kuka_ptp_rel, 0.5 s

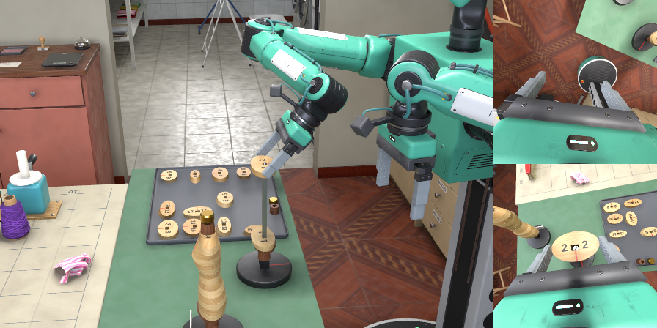R joints 101 11 -94 112 61 -98 107, 555 38 1129, 64 -10 -76, -15 -99 1, 91. L joints 150 75 -127 117 112 -103 40, 431 417 1227, 0 0 -100, 0 -100 0, 110. Torso joints 687. Base. Camera 906 1199 1714, -23 -87 -44, -97 26 -1

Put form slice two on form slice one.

R: PTP_REL {A1 -4.24, A2 -0.59, A3 -5.13, A4 0.33, A5 -5.63, A6 2.69, A7 3.30}
R: GRIP(73.3)
L: PTP_REL {A1 -0.02, A2 -0.05, A3 0.00, A4 -0.04, A5 0.01, A6 0.02, A7 -0.01}
